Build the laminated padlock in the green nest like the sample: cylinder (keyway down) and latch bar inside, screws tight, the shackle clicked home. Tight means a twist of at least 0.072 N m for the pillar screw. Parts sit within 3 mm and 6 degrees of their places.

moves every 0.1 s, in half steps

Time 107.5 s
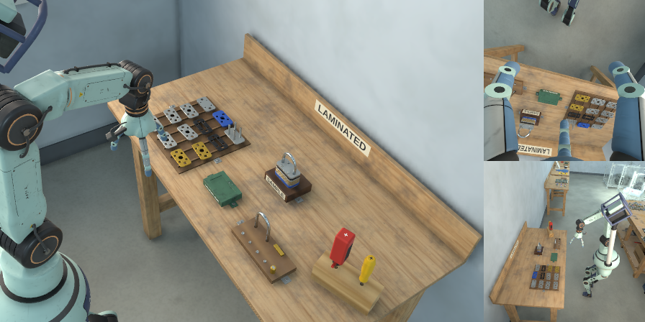C545 R443752512500600500468500595142t500418647i571541647m429541647e395664444

Rt500501500i499499500m501499500
Rt500503500i495497501m505497501
Rt500515504i489494503m520488506
Rt500516504i489494502m520488505
Rt500516504i489494502m520488504
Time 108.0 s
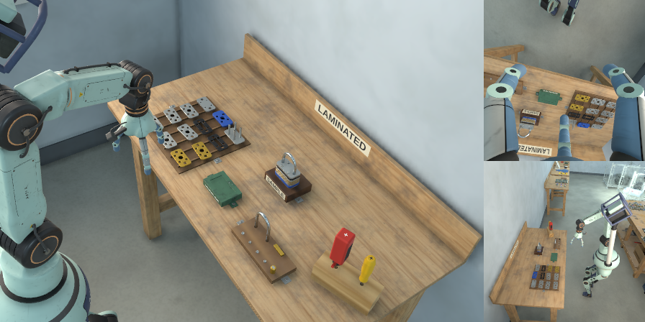C545 R443752512500600500468500595122t500430650i562536649m444532651e395664444

Rt500511501i491495500m521488501
Rt500508500i492495500m517490500
Rt500507499i493496499m514492498
Rt500508499i493496499m510495498
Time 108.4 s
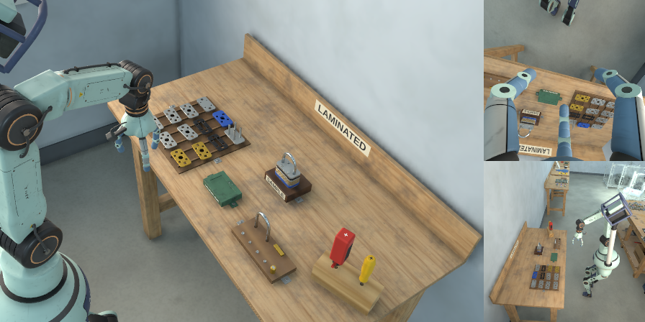C545 R443752512500600500468500595089t500443651i552530649m465520652e395664444

Rt500510498i493496498m507496497
Rt500512497i493496498m507496497
Rt500511497m506497497
hold
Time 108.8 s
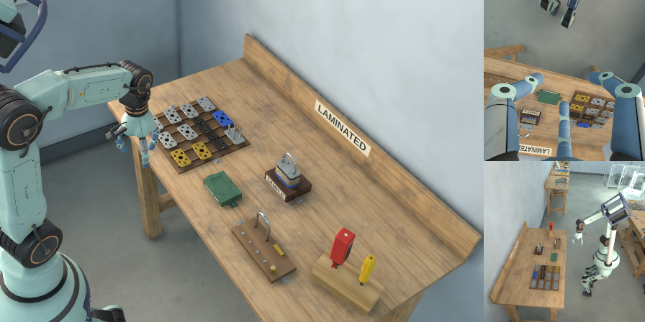C545 R443752512500600500468500595068t500456648i544525647m473515648e395664444

Rt500503499
B503502500
B509507500
Rm500500499 B518514500
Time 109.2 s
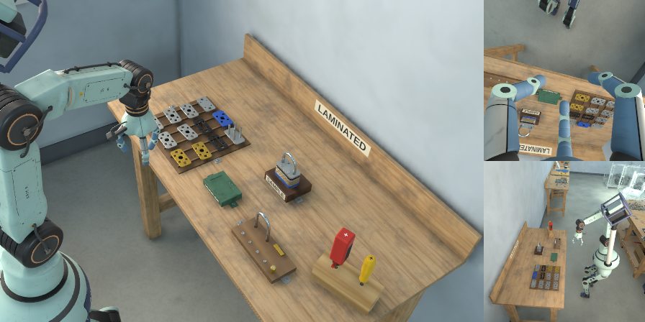C545 R444752513500600500468500595064t500459647i543525647m475515647e396664446

B528521500
B536526500
B540530500
B544533500
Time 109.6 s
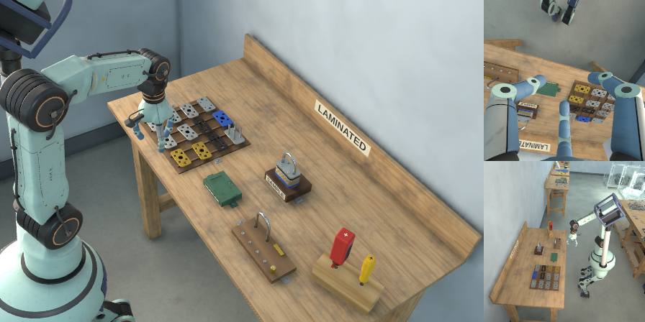C545 R454752528500600500468500595064t500459647i543525647m475514646e406664460

B545534500
B545533500
B542532500
B537528500
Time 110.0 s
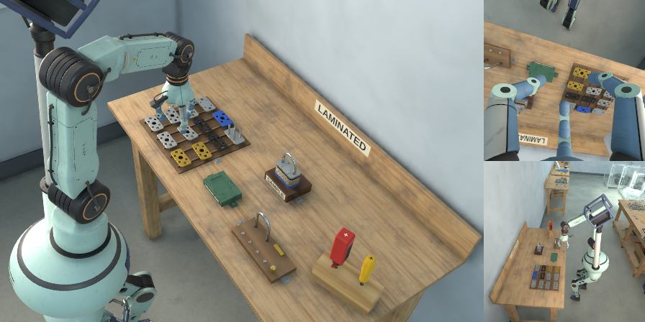C545 R468752548500600499468500595064t500459647i543525647m475514646e419664480

B531523500
B523517500
B515511500
hold
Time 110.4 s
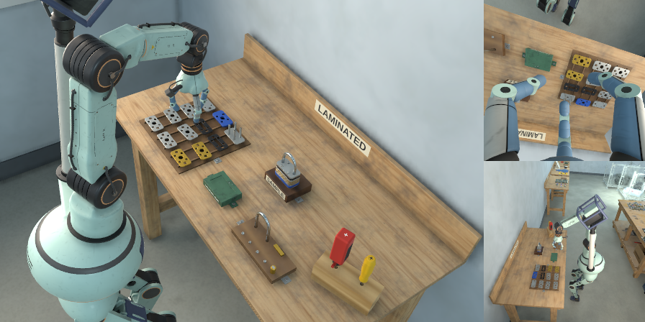C545 R475752560500600499468501595064t500459647i543525647m475514646e427664491

hold
hold
hold
hold
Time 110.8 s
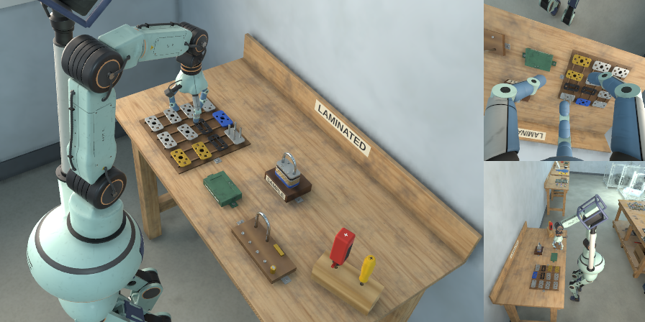C545 R475752559500600500468500595064t500459647i543525647m475514646e427664491

hold
hold
R501500502
R509502512500508500500
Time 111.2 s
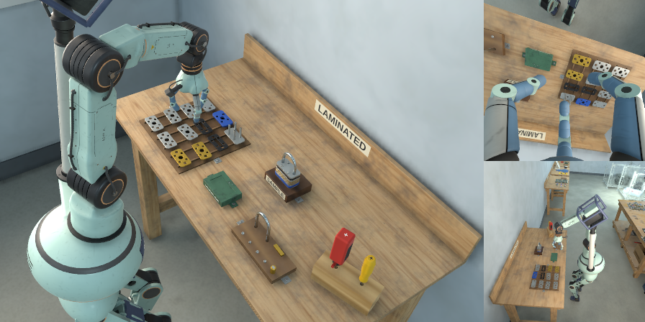C545 R475752560500600500468500595064t500459647i543525647m475514646e427664492

R519506524500516500500
R530522535500524500500
R537542546500528500500
R541556553500532500500
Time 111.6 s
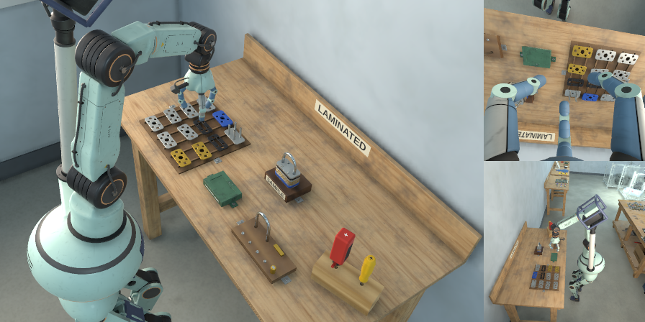C545 R481757567500600499484501599064t500459647i543525647m475514646e433666500

R544560557502536499500
R544562557502536499500
R544564557501536498500
R544564557501536498500
